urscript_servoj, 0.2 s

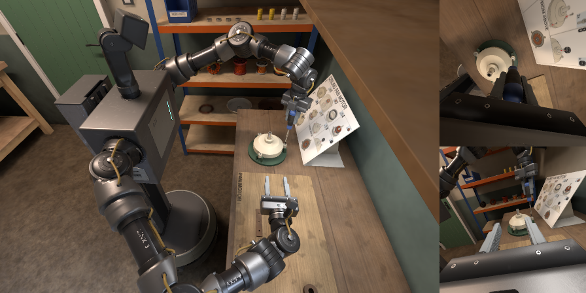R joints 73 53 -91 95 0 48 -108, 551 -149 1010, 0 100 -1, 100 0 0, 50. L joints 117 6 -127 61 -74 40 15, 644 174 1023, 0 0 -100, 80 -60 0, 29. Torso joints 681. Base. Camera 421 -573 1628, -10 68 -73, 99 10 -4
servoj([1.2677, 0.9172, -1.5808, 1.6535, -0.0004, 0.8345, -1.8821]) # right
rq_move(138) # right
servoj([2.0429, 0.1092, -2.2196, 1.0630, -1.2885, 0.6913, 0.2552]) # left
rq_move(188) # left
set_torso([0.681])
set_base([0.000, 0.000, 0.0000])

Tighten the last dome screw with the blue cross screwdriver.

servoj([1.2657, 0.9170, -1.5818, 1.6527, 0.0007, 0.8351, -1.8843]) # right
servoj([2.0352, 0.1082, -2.2074, 1.0485, -1.3056, 0.6843, 0.7458]) # left
rq_move(255) # left
set_torso([0.682])
